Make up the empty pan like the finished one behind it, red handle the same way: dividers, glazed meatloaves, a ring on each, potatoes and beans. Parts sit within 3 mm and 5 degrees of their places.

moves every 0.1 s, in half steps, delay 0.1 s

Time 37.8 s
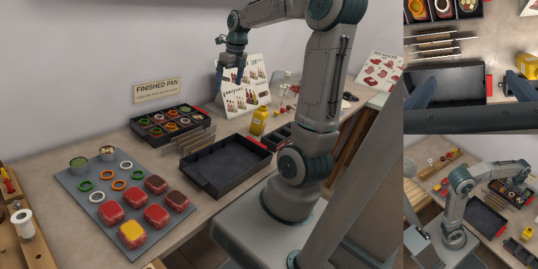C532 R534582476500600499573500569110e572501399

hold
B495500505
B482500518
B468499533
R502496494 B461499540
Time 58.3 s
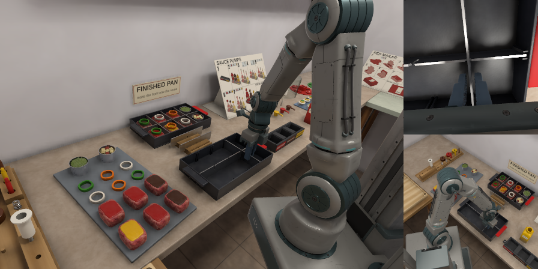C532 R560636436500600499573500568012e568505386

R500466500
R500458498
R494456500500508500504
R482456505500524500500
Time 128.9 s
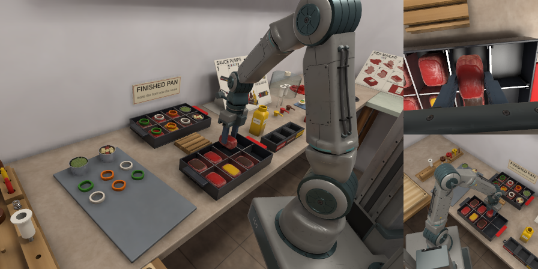C532 R539624445500600499573500568042e561506383

R502534496
R502546498
R502546500
R500542500
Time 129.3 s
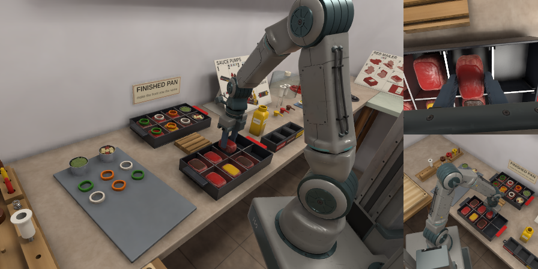C532 R540630444501600499573500568042e558508386

R500534500
R500522500
R500512500
hold
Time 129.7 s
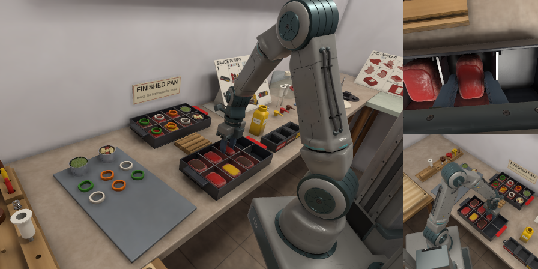C532 R540637444501600499573500568042e555510391

hold
R500502498500500500511
hold
hold
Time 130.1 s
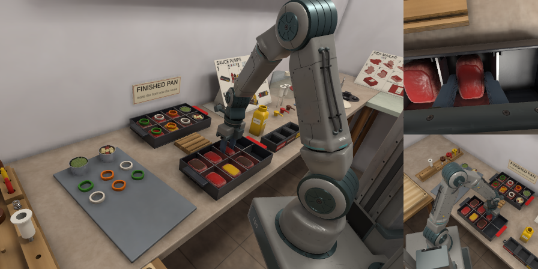C532 R540638444501600499573500568053e555511391

hold
R500492500
R500480500
R500462500
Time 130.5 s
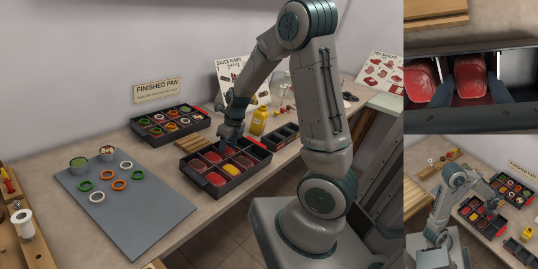C532 R540637444501600499573500568053e555511391

R500446500
R482438491500498500504
R453438476
R424452460500496500500
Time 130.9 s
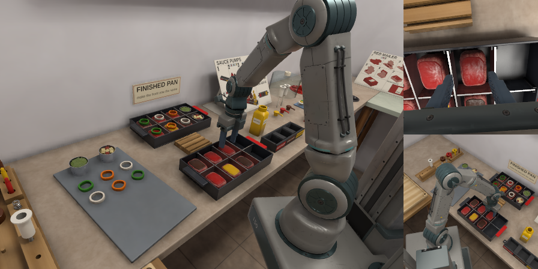C532 R537626443500600499573500569057e559507384

R404472451500496500500
R398490447498496500500
R394498445498496500500
R394500445500496500500
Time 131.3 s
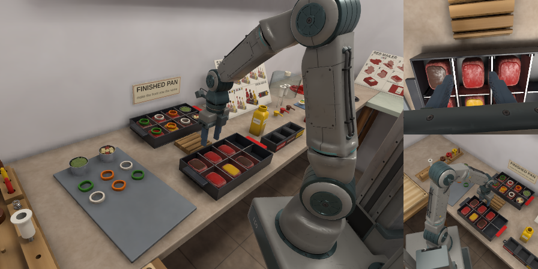C532 R518621433501600499571500571057e557506378

R394500445500496502500
R396502447500496502500
R396502447500496500500
R396500447500496500500
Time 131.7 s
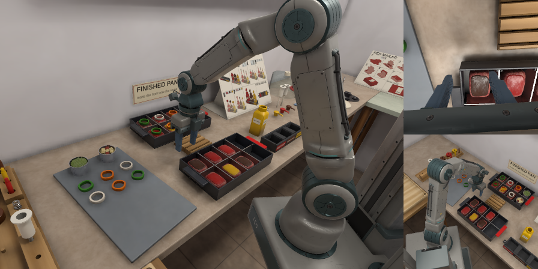C532 R496621422501600499569500573057e549508375

R394500445500494502500
R396502447
R396506447500496500500
R408516452500496500500
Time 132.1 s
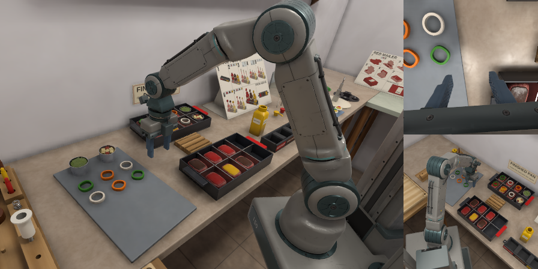C532 R475621411501600500566500575057e538513372

R430528465500496500500
R459526480
R482514491
hold
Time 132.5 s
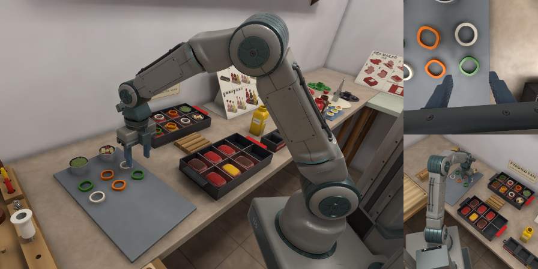C532 R462626404501600500565499576057e528520370

hold
hold
hold
R502524498500500500497
R502548496
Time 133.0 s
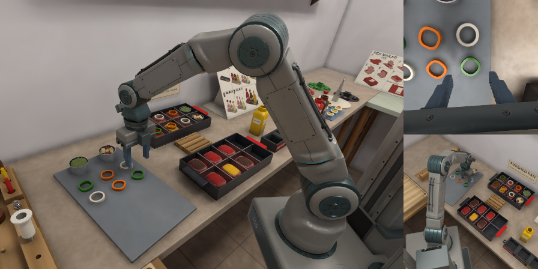C532 R462626404501600500565500576057e528520370

R500560498500502500497
R500554500
R502542500500500500497
R500528500
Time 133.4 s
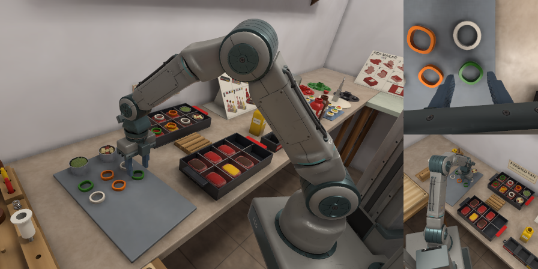C532 R462636404501600500565500576051e523524371

R500514500
R500506500
R500502500
hold
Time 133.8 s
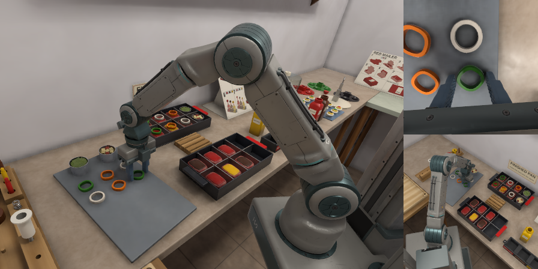C532 R462641404501600500565500576048e522525372

R500500500500500500497
hold
R500500500500500500497
hold
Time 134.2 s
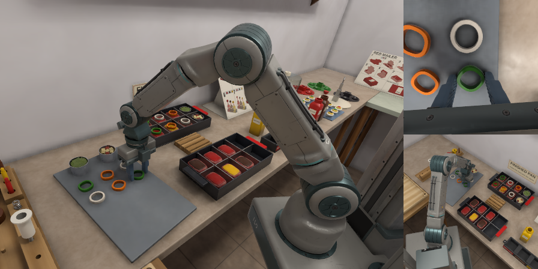C532 R462641404501600500565500576045e521526372

R500500500500500500497
hold
R500496500
R500484500
R502466500500500502497
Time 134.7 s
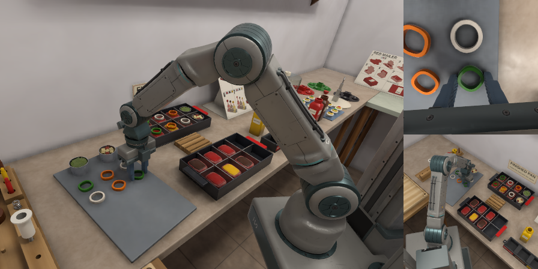C532 R462640404501600500565500576042e522525372

R514442505500502502500
R532426509500504500500
R559432517500506500500
R581452522500506500500
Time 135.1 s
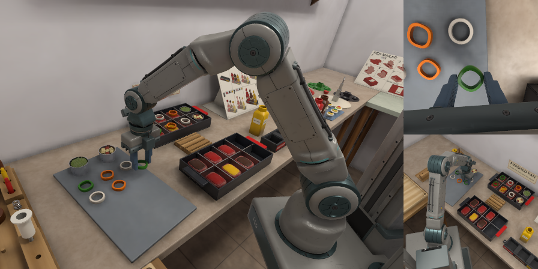C532 R466628405500600500566500575041e528520371

R595474526500506498500
R599488531500506498500
R601498531
R601500529500504500500
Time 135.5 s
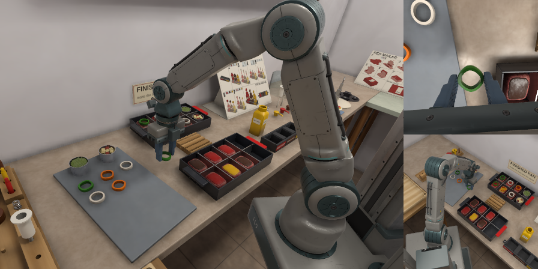C532 R486623411500600500570500572041e541511371

R601504529500506500500
R595510528500506500500
R577520522500504498500
R553526515500504498500
